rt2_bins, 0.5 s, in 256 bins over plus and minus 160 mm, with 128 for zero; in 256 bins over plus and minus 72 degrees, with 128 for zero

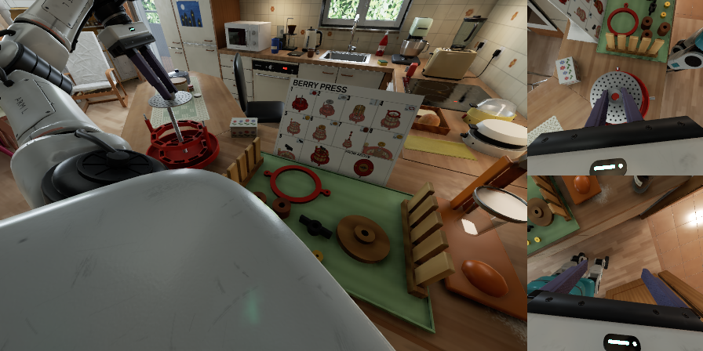R 331 -279 347, 0 0 -100, 0 -100 0, 128. L 175 704 270, 32 -26 -91, -63 -77 0, 31. Base. Head 58 44. Camera 114 70 471, 38 61 -70, 85 -53 0

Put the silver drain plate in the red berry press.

0 127 127 128 128 128 128 0 129 128 128 128 128 128 216 128 128 130 128 128
